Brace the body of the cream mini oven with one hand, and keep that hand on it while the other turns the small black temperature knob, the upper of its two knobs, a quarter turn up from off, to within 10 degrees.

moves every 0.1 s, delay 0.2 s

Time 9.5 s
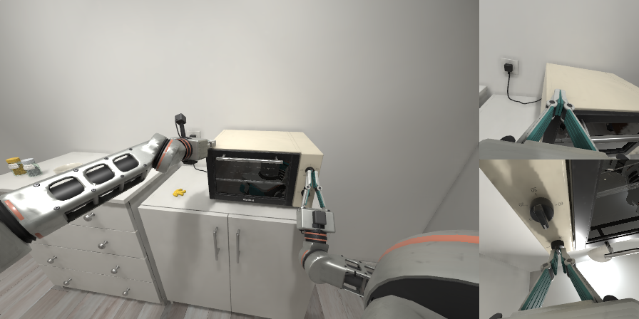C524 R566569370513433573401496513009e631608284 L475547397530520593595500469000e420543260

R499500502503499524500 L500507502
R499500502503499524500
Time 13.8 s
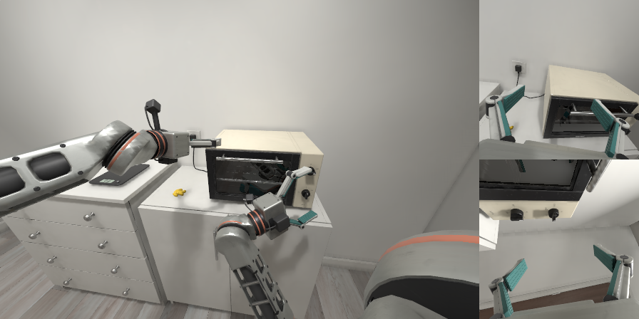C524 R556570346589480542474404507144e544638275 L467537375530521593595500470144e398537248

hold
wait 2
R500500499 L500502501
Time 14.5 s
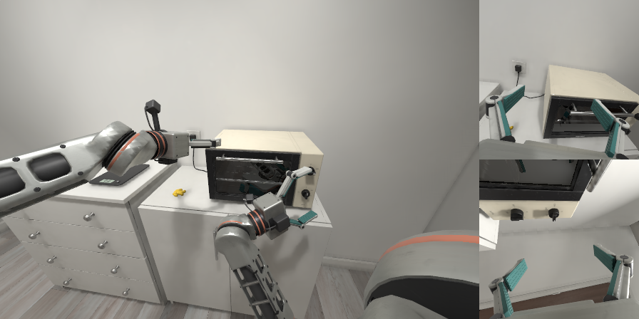C524 R556570346589480542474404507144e544638275 L467538376530521593595500470144e398537248

hold
hold
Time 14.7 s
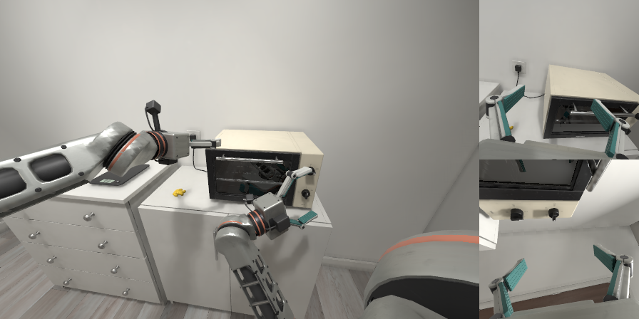C524 R556570346589480542474404507144e544638274 L467538376530521593595500470144e398537248

hold
hold
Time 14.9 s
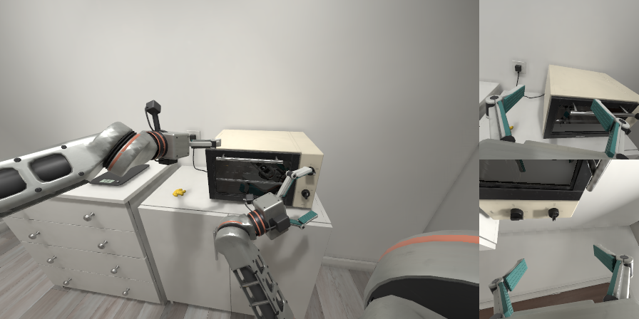C524 R556570346589480542474404507144e544638274 L467538376530521593595500470144e398537248

hold
hold
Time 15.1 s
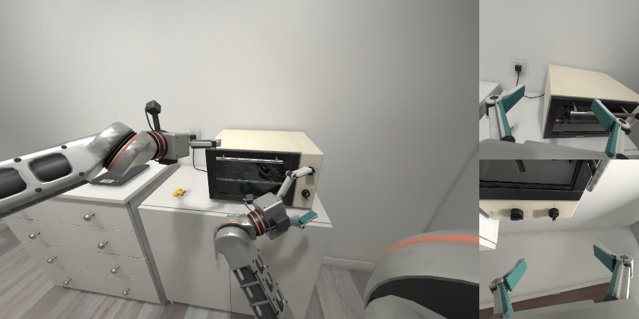C524 R556570346589480542474404507144e544638274 L467538376530521593595500470144e398537248

hold
hold
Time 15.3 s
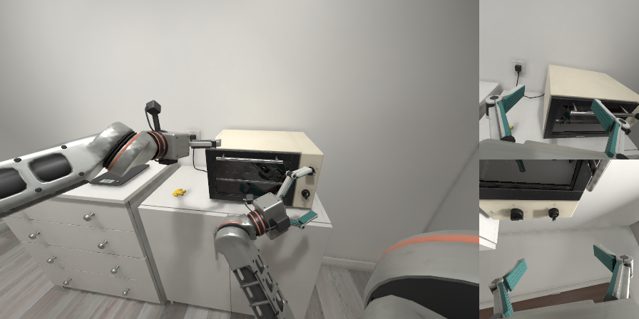C524 R556570346589480542474404507144e544638274 L467538376530521593595500470144e398537248

done
